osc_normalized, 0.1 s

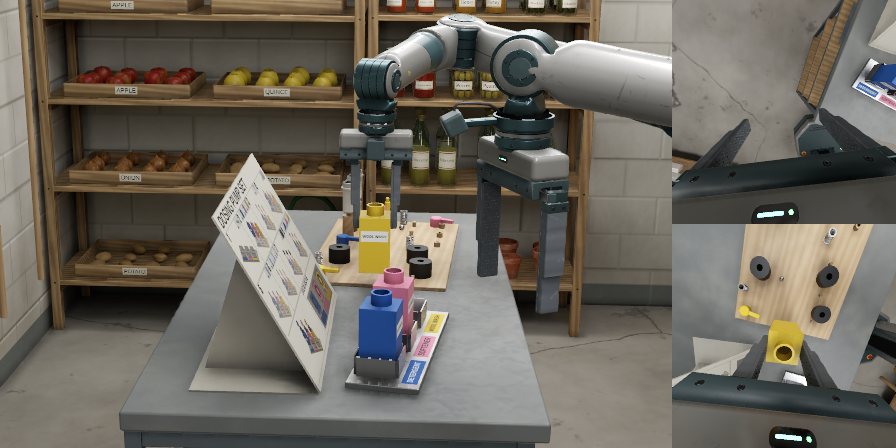R 548 -409 130, 0 0 -100, -91 42 0, 55. L 675 310 254, 0 0 -100, 0 -100 0, 128. Base. Camera 1323 1401 679, -35 -90 -27, -93 36 0

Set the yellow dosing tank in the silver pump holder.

[0.007, 0.064, 0.014, -0.001, 0.000, 0.108, 0.29, 0.000, 0.000, 0.000, 0.000, 0.000, 0.000, -1.00, 0.000, 0.000, 0.000]
